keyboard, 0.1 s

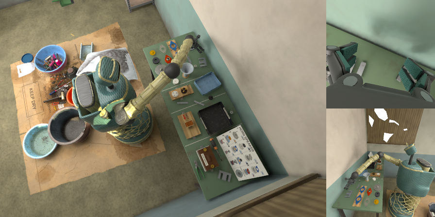R 311 1578 1149, 50 82 27, 48 -1 -88, 112. Base. Camera 1648, -3 95 31, 100 3 0

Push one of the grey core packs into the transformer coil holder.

> a6 r8 w6 j1
